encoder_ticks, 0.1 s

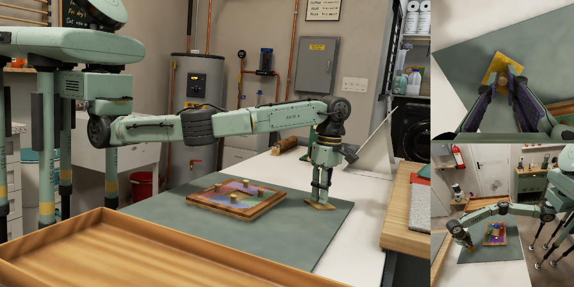R joints 14 100 -84 55 94 -100 -119, 867 153 41, 0 0 -100, -34 -94 0, 15. Torso joints 599. Base. Camera 1036 -868 360, -44 88 -19, 88 46 7
2210,3181,1089,2669,3122,906,694,15,599,0,0,2048

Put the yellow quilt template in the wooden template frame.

2209,3184,1092,2666,3123,902,693,0,599,0,0,2048
